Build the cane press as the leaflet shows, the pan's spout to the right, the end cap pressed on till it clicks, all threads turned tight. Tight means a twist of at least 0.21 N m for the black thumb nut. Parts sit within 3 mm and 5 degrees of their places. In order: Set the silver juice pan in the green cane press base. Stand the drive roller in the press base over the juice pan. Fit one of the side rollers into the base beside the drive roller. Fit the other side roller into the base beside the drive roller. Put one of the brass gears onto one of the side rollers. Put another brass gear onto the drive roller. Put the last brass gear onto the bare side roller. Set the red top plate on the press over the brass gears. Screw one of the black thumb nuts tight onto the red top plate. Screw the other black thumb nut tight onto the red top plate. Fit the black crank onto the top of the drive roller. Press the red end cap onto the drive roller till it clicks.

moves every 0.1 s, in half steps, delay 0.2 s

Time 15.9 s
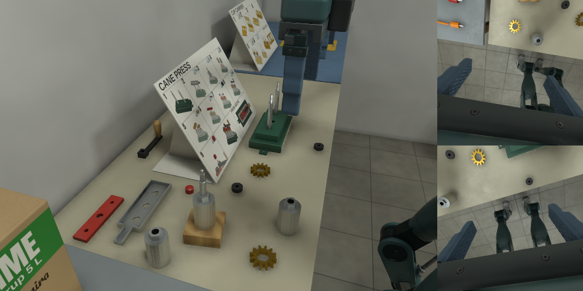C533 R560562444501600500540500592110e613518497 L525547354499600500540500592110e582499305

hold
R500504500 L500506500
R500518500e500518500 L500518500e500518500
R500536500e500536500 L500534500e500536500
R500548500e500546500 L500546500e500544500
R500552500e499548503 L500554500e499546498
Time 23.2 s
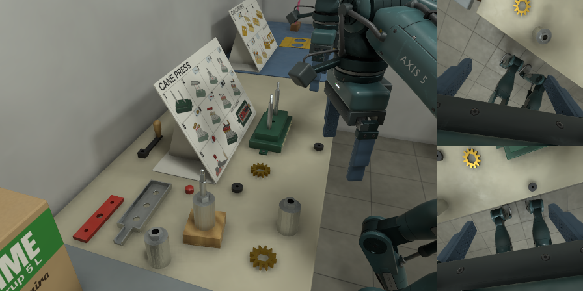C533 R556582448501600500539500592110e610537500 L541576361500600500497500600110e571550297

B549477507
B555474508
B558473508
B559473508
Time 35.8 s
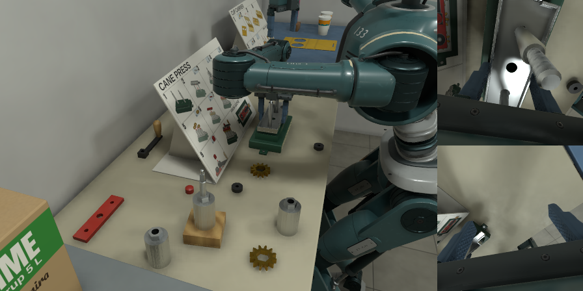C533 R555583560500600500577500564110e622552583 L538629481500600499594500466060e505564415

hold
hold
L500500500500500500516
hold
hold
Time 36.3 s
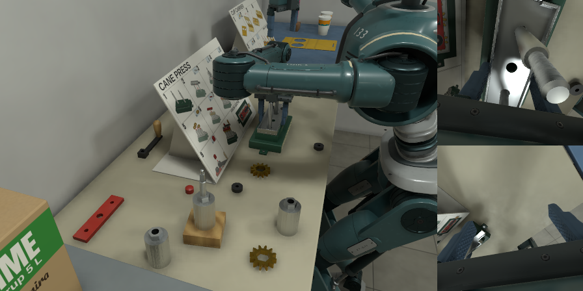C533 R555583560500600500577500564110e622552583 L538629481500600499594500466060e505564415

hold
L500486500
L500462500
L494440490500504500500
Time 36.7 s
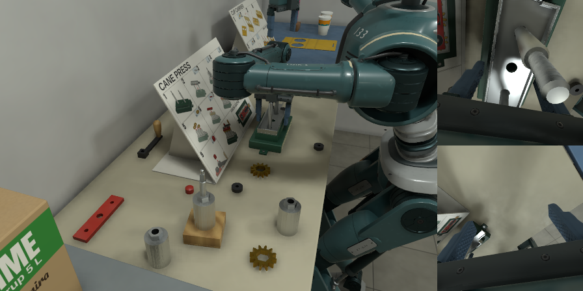C533 R555583560500600500577500564110e622552583 L538628481500600499594500466076e505564415

L485428472500508500500
L473436446500512500476
L461458421500518500500
L454478406500524500500e500486387
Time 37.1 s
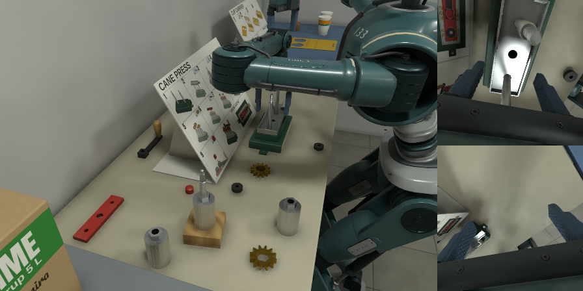C533 R555583560500600500577500564110e622552583 L535614475499600500592500461072e504557407

L453482405499524498500
L452482403499524498500
L453482405500524500500
L453482405498524501500
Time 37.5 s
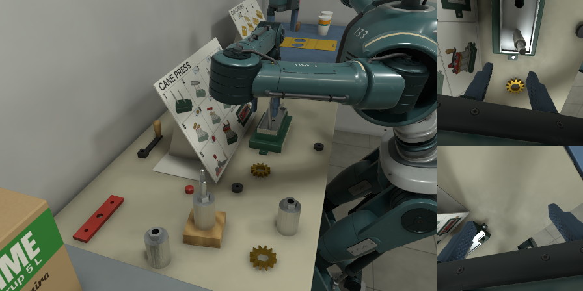C533 R555583560500600499577500564110e622552583 L525609454500600500584500446052e506556381

L453480405498524501500
L451478405500524500500
L450478403500524500500
L453478405500524500500e559502420
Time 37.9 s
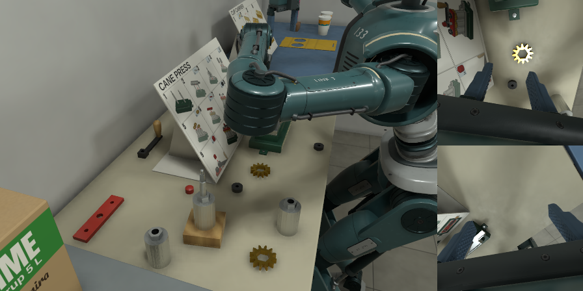C533 R555583560500600499577500564110e622552583 L516606436500600500574500433052e515557358

L454476406500524500500e559502430
L452474407498524501500e556502440
L452474407498524501500
L451474405500524500500
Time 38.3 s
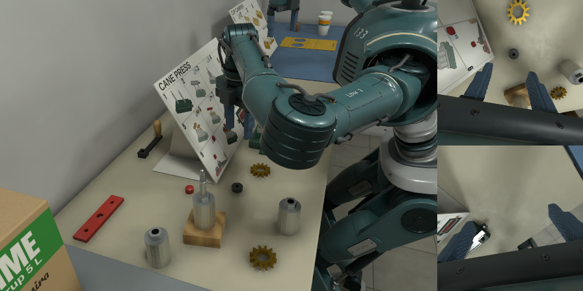C533 R555582560500600499577500564110e622552583 L506601415500600501562501421052e528558342

L453472405500526500500
L454474406498524501500
L453474411498524501500
L461490425500520500500
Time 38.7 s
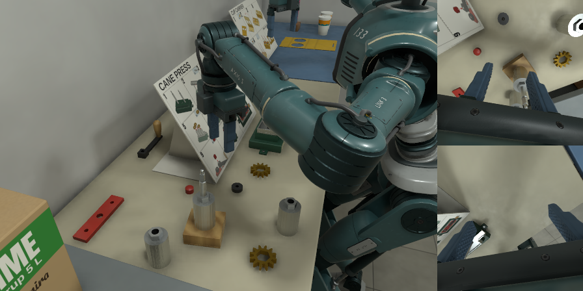C533 R555583560500600500577500564110e622552583 L494594392500600501545501410052e538560334

L475514452500512500500
L486524475498506501500
L495514491
hold
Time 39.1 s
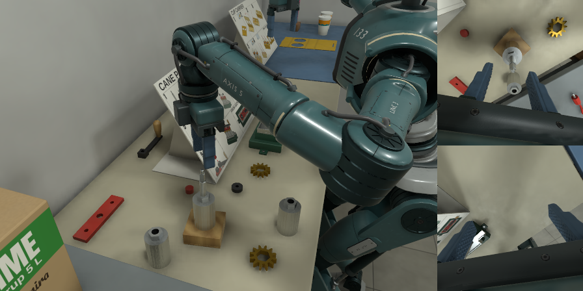C533 R555582560500600500577500564110e622552583 L489595380501600501536500407052e542561332

hold
L500524500
L500548500
L500562500
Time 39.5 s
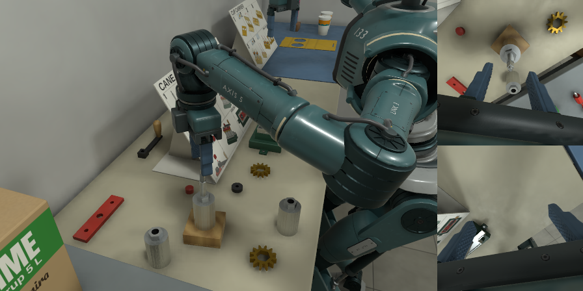C533 R555583560500600500577500564110e622552583 L488596380500600500535500406052e543561332

L498564501
L498554501
L500544500
L500534500
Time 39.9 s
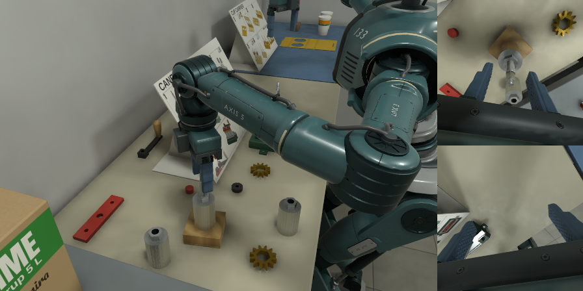C533 R555583560500600500577500564110e622552583 L488609380501600500535500406052e544563331

L500530500
L500520500
hold
hold
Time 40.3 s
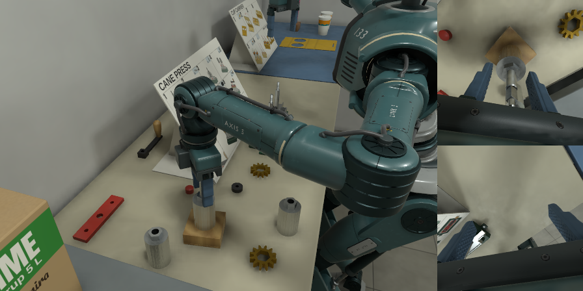C533 R555583560500600500577500564110e622552583 L488617380500600500535500406052e544564331

L500498500500502500460
hold
hold
hold
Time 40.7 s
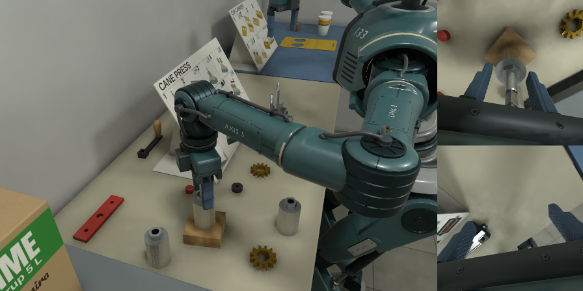C533 R555583560500600500577500564110e622552583 L488617380500600500534500406044e544564331

hold
hold
L500498500
L500482500
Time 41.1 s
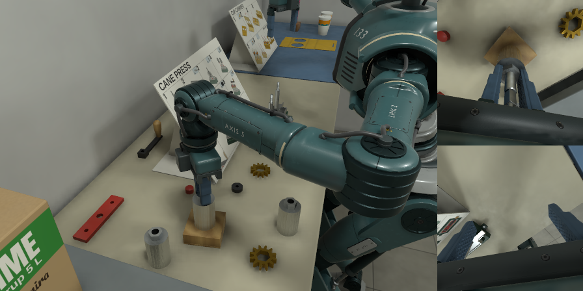C533 R555583560500600500577500564110e622552583 L488617379500600500534500406024e544564331

L501460504500498500500
L506436515501494502500
L515422528501488502500
L527428554500480500500e477484517
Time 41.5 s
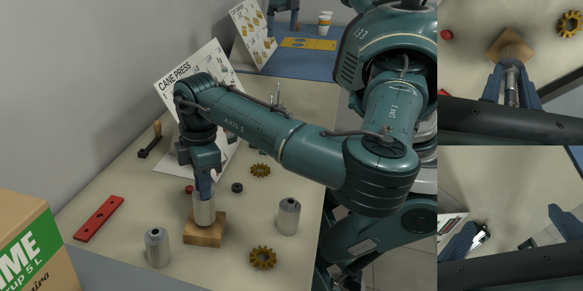C533 R555582560500600500577500564110e622552583 L488610381500600500536500407024e544563331

L538442578500470500500e465482522
L544448588500466500500e458480529
L545450590500466500500e450478538
L544450588500466500500e448474543
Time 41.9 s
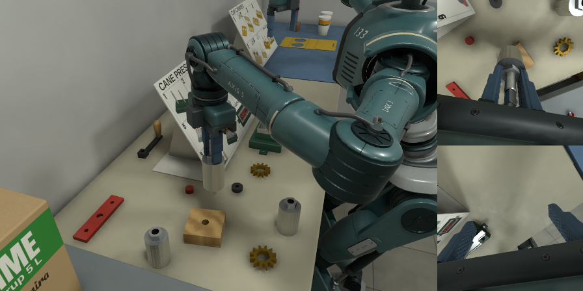C533 R555583560500600500577500564110e622552583 L496597396500600500554500416024e537560335

L545450590500464500500e446468550
L545452590500464500500e446464559
L545456590500464500500e448462565
L546460592500464500500e451458572
